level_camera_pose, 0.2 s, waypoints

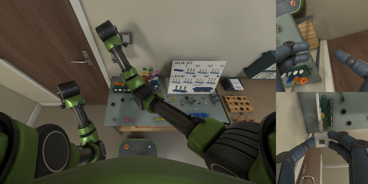R -142 499 544, 0 100 0, 0 0 -100, 21, tips 0 -20 145, 12 18 146, -12 18 146. L -391 646 282, 0 100 0, -93 0 37, 43, tips 0 31 129, 12 -29 130, -12 -29 131. Base. Head 0 60. Camera 1629, 0 87 50, 100 0 0
R465625386500600500500500400021t500500500i500500500m500500500 L402661320500600500407500537043t500500500i500500500m500500500 B500500500 E500500

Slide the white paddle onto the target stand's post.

R465632386500600500500500400006t500513496i500490496m500487495 L402668320500600500407500537043i500500499
